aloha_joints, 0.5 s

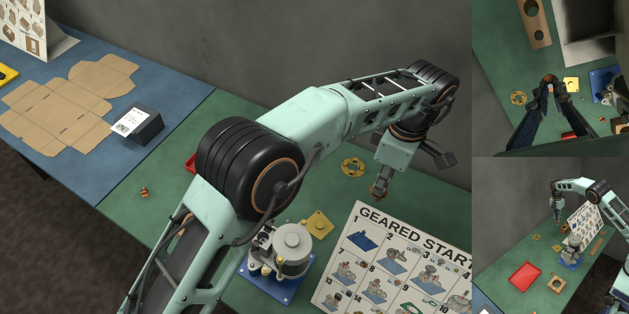R joints 2 50 -19 62 15 71 70, 646 -128 1056, -2 1 -100, -100 -1 2, 11. Torso joints 442. Base. Camera 163 -159 1719, 45 42 -79, 58 -81 -10
[0.038, 0.875, -0.331, 1.080, 0.268, 1.242, 1.214, 0.08, 0.442, 0.000, 0.000, 0.000]

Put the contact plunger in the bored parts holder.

[0.216, 1.044, -0.317, 0.927, 0.287, 1.217, 1.078, 0.05, 0.443, 0.000, 0.000, 0.000]
